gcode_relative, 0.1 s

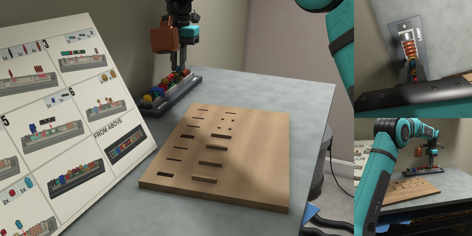R 875 -401 71, 0 0 -100, -95 -30 0, 14. Camera 218 395 358, 58 -71 -40, -77 -64 1

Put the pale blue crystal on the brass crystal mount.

G91 G1 X0.0 Y0.0 Z-1.0 A0.0 B0.0 C0.0 S12.0
